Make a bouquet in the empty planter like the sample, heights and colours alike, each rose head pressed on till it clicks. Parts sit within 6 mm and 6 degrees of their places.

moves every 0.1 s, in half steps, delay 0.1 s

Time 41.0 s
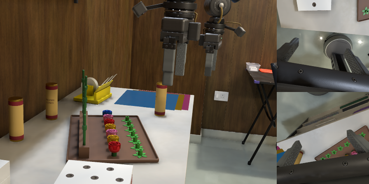C513 R562551541500600500469500405110e608444572 L521538438500600500531500595110e568457398

hold
L501498506501504504500
L501494516502508509500
L501490527505514515500
L500486535508518520500
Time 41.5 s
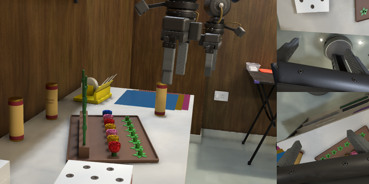C513 R562551541500600500469500405110e608444572 L521537441495600502536500593110e569457397

L501482541510522522500
L500478543512524525500
L500478543512524523500
L500478545514524523500
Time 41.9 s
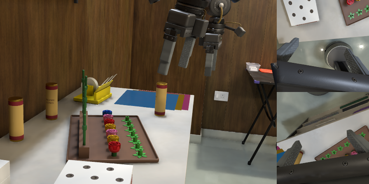C513 R562551541500600500469500405110e608444572 L521534448481598510548500588110e572457393

L500478545514524523500
L502478545516524521500
L502480543517522519500
L503482539515520517500
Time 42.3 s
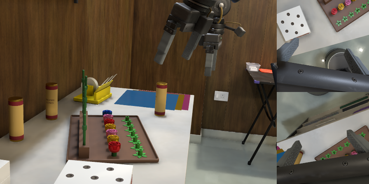C513 R562551541500600500469500405110e608444572 L521529458469591526564500577110e575459387

L502486531512516514500
L502490523508512510500
L501496514505506505500
hold
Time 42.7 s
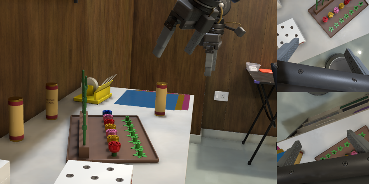C513 R562551541500600500469500405110e608444572 L522527463465587534570500571110e576461385

L500500502
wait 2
R502498500 L500498500
R502488500e500488500 L500488500e497494495
R500472500e500472500 L500470500e497478495
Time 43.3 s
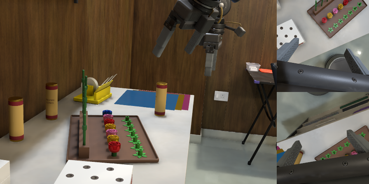C513 R562550541500600500469500405110e608443572 L521526463465587535570500571110e576461385

R500456500e500458500 L500454500e500460498
R500448500e504452501 L502448500e504452501
R502448500e504452501 L502448500e504452501
R500458500e500456500 L502458500e500458498
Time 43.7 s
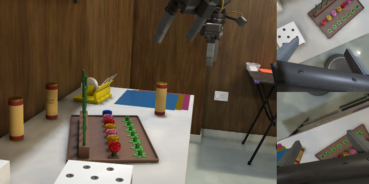C513 R562540541500600500469500405110e608434572 L521516463465587535570500572110e576452384

R500474500e494466499 L500474500e496468497
Le496484497
hold
hold
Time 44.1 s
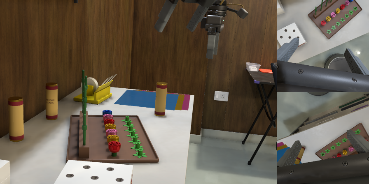C513 R562538541500600500469500405110e607430572 L521513463465587535570500571110e575448384

hold
hold
hold
B500500504
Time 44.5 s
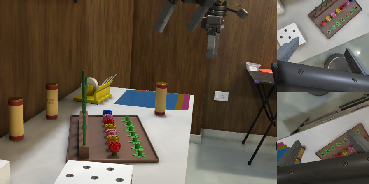C513 R562537541500600500469500405110e607430572 L522513463465587535570500571110e575448384

B500500512
B500500522
B500500531
B500500540
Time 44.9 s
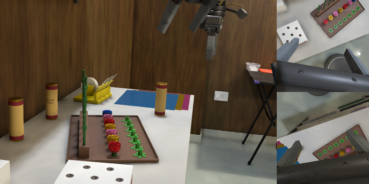C513 R560537537500600500473500404110e605430570 L523513457463587533567500574110e579448382

L501498496 B500500548
R500498498 B500500555
B500500562
L502500498 B500500569
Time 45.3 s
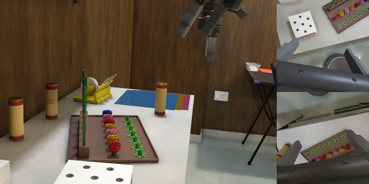C513 R555537518500600500490500400110e593430558 L532513433458587526553500585110e601448367

R500500498 B500500574
B500500578
B500500581
B500500583
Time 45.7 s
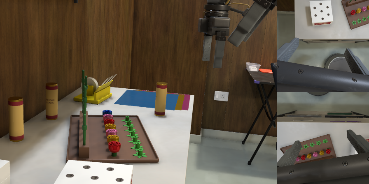C513 R553537492500600500513500401110e582430539 L550513404453587517533500594110e632448356

B500500585
L502498500 B500500584
B500500584
B500500581
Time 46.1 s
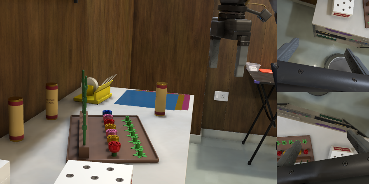C513 R558537464500600500537500407110e574430517 L577513378451587504509500600110e669448351

B500500578
B500500574
B500500569
B500500563
